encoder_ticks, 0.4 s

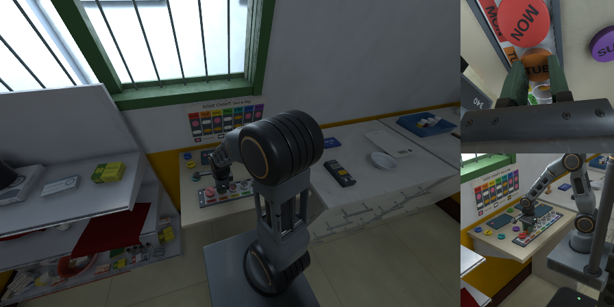R joints -12 12 132 1 36 -73, 377 66 45, 0 1 -100, 100 -10 0, 28. Torso joints 481. Base. Camera 13 141 650, 66 -21 -72, -30 -95 0
1916,2183,3555,2054,2452,1215,28,481,0,0,2048

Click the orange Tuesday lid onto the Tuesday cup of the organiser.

1916,2168,3554,2055,2472,1214,28,479,0,0,2048
